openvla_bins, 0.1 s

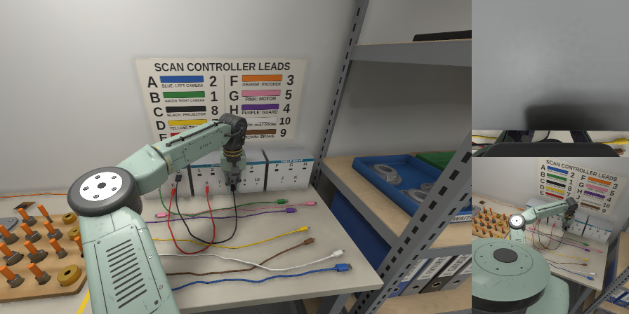R -11 113 695, 0 85 53, 99 -6 10, 19. Base. Camera 490, 0 -87 -49

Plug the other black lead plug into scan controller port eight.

128 128 128 128 128 128 64 128 128 128
